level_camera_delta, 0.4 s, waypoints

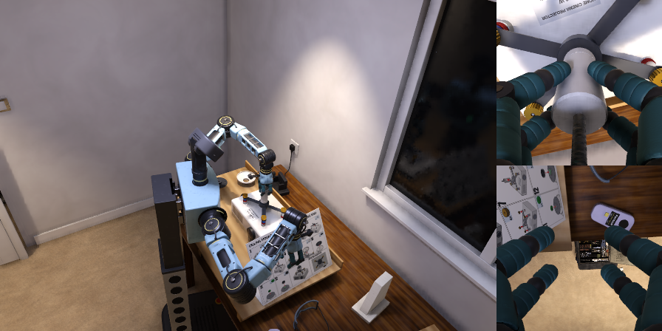R 193 1202 994, 0 100 0, 46 0 -89, 38, tips 19 -27 131, 19 28 131, -19 27 131, -19 -27 131. L 118 1308 1515, 1 100 0, -19 0 98, 12, tips 19 14 130, 19 -14 130, -19 -14 130, -19 14 130. Base. Camera 1607, 2 60 80, 100 -3 0

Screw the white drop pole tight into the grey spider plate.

R500500500500500500501i500500500m500500500r500500500 L499500499500592500488t499482492i502530482m502531482r502470482 B500500500
